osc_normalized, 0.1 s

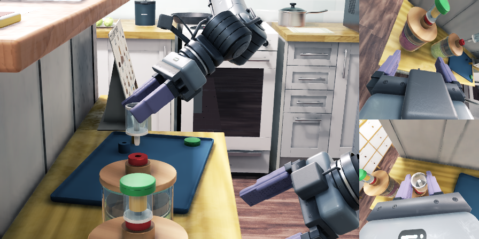R 419 31 267, 75 35 -57, 42 -91 0, 38. L 234 281 183, 79 -21 -57, 5 -91 41, 94. Base. Camera 320 908 516, 3 -96 -29, -100 -3 1

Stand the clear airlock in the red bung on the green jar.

[-0.005, 0.022, -0.020, 0.000, 0.000, 0.000, 0.27, 0.000, 0.000, 0.000, 0.000, 0.000, 0.000, -1.00, 0.000, 0.000, 0.000]
